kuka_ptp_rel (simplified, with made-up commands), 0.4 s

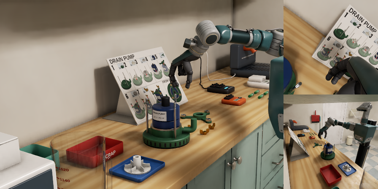R joints 100 51 -84 113 68 -83 63, 551 -136 185, 0 0 -100, 100 -2 0, 38, tips 15 20 124, 24 73 126, 6 73 125, -10 40 66, -21 39 59. Torso joints 661. Camera -275 1090 523, 62 -74 -25, -77 -63 -3

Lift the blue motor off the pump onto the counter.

PTP_REL {A1 0.39, A2 -12.44, A3 0.69, A4 -1.05, A5 -1.10, A6 -5.16, A7 9.35}
